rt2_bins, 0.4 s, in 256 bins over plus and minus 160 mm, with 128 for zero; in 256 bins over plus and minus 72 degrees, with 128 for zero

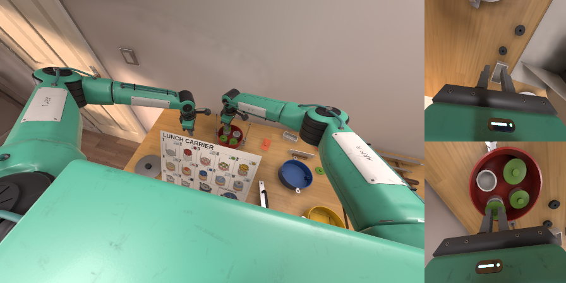R 656 60 82, 0 0 -100, -97 26 0, 12. L 544 239 121, 0 0 -100, -99 -13 0, 25. Base. Camera 125 19 738, 52 13 -84, 25 -97 0

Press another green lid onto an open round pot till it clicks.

0 128 128 110 128 128 128 255 128 128 128 128 128 128 198 128 128 128
